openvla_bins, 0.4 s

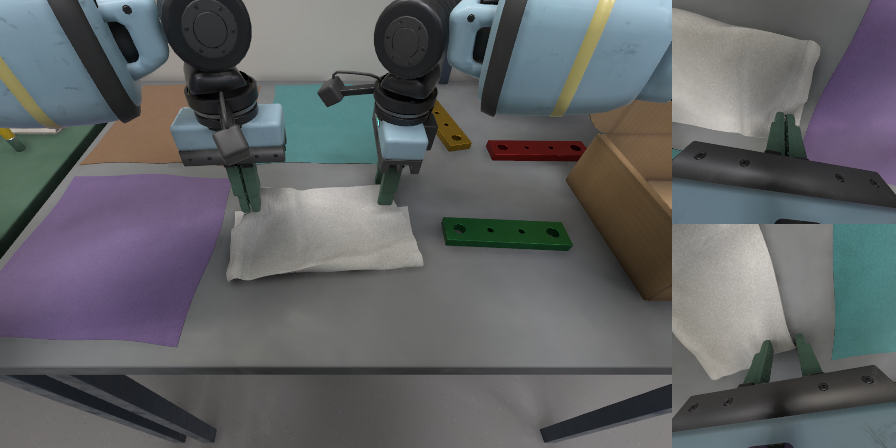R 70 -54 478, -5 64 76, -1 -77 64, 32. L -113 -30 431, 1 70 71, -100 6 -5, 2. Base. Head 0 50. Camera 347, 0 -64 -77

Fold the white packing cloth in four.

128 129 129 129 128 128 51 128 128 128 128 128 128 11 128 128 128 128 128
